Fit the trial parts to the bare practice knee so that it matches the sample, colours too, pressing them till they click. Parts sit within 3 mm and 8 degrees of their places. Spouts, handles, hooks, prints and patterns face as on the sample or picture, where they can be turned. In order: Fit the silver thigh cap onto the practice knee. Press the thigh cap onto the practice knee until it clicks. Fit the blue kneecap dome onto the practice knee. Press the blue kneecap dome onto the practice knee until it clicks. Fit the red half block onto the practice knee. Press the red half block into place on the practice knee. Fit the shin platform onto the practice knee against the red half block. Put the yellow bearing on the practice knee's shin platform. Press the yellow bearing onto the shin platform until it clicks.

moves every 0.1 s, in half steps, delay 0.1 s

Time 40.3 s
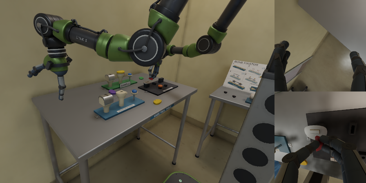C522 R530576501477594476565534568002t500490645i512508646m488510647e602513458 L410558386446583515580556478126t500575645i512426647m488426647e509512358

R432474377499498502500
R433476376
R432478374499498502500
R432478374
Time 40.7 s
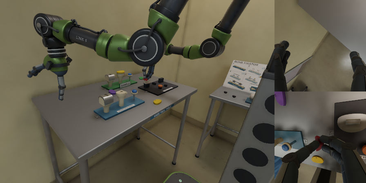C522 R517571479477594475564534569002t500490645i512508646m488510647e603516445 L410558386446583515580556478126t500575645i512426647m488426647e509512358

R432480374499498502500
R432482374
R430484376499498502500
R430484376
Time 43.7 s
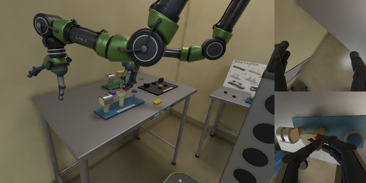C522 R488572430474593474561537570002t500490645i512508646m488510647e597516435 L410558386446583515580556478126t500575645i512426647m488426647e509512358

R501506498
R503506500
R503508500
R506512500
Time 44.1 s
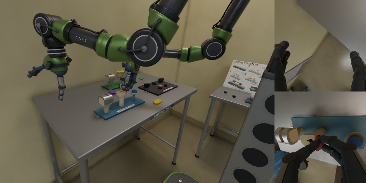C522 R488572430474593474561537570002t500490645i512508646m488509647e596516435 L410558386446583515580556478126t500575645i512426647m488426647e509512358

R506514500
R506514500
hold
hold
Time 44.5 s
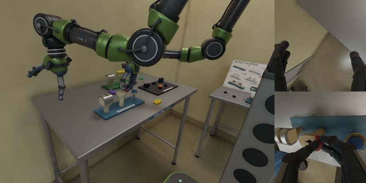C522 R488574430474593474561537570002t500490645i512507646m488509646e596516435 L410558386446583515580556478126t500575645i512426647m488426647e509512358

hold
R503502500t500505498i500497499m500496499
R501498498t500501500i500499500m500499500
Rt500499500i500502500m500502500
Rt500497500i500503500m500503500
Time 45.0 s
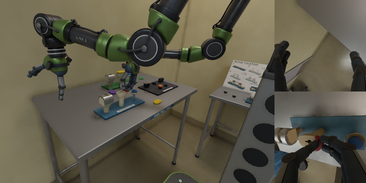C522 R488574430474593474561537570002t500489645i512507646m488509647e596516435 L410558386446583515580556478126t500575645i512426647m488426647e509512359

R503494500t500496500i500504500m500504500
R506492502
R512490505i500503500
R516494509i500503500
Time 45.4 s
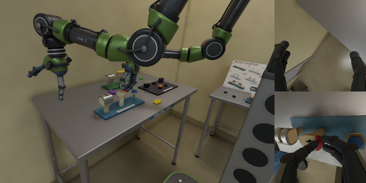C522 R488573430474593474561537570009t500486646i512511646m488513647e597516435 L410558386446583515580556478126t500575645i512426647m488426647e509512358

R518498510m500501500
R515502507
R512508505
R507512501
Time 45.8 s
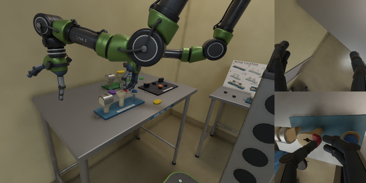C522 R491573432474593474561537570011t500485646i512513646m488514647e599517434 L410558386446583515580556478126t500575645i512426647m488426647e509512358

R507516501
R506516500
R507516501
R506512500
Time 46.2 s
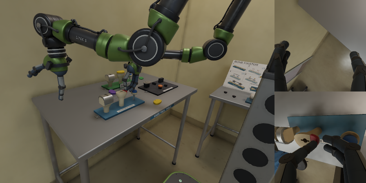C522 R491574432474593474561537570012t500485645i512513646m488514647e599516435 L410558386446583515580556478126t500575645i512426647m488426647e509512358

R503502500
R501492498
R500490500
hold
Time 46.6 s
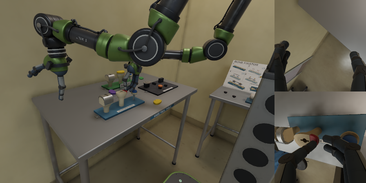C522 R491574432474593473561537570013t500484646i512513646m488514647e599517435 L410558386446583515580556478126t500575645i512426647m488426647e509512359

hold
hold
hold
hold
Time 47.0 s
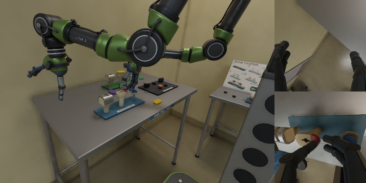C522 R491573432474593474561537570012t500485646i512513646m488514647e599517435 L410558386446583515580556478126t500575645i512426647m488426647e509512358

R503492500t500492500i500509500m500508500
R503484503t500483500i500517500m500517500
R511478518501500498500t500476500i500525501m500524500
R521478540504500495500t500473500i500528501m500528500
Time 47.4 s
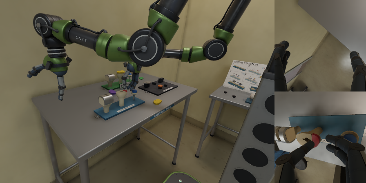C522 R491572433474593474561536570039t500471646i512527647m488527647e599517435 L410558386446583515580556478126t500575645i512426647m488426647e509512358

R536482574509500492500t500476500i500525500m500525500
R551488603512502489500
R560494623515502486500
R564500630516502485500
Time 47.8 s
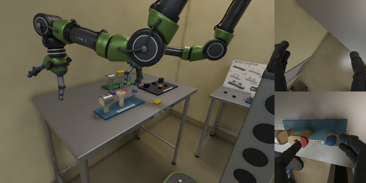C522 R497570444478595479563530571084t500449646i512550647m488550647e600517436 L410558386446583515580556478126t500575645i512426647m488426647e509512358

R563504632516502485500
R563508632516504485500
R563510632514504483500
R563512632516502482500
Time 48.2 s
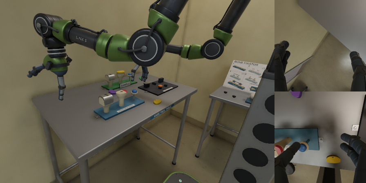C522 R508571469487598488567518572087t500447646i512552647m488552647e600516441 L410558386446583515580556478126t500575645i512426647m488426647e509512358

R563514632517502483500
R564516630517502483500
R560518621516502485500
R551518606512502486500
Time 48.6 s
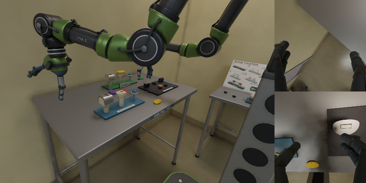C522 R519574491496600497569505572087t500447646i512552647m488552647e598514448 L410558386446583515580556478126t500575645i512426647m488426647e509512358

R536516574508502491500
R523510544505500494500
R511506520
hold
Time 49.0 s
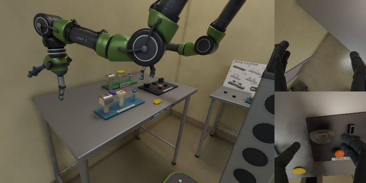C522 R524576501501600500569499572087t500447646i512552647m488552647e597513452 L410558386446583515580556478126t500575645i512426647m488426647e509512358

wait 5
R501498498
hold
hold
R503508497502502501500t500504500i500495500m500496500
R503518497
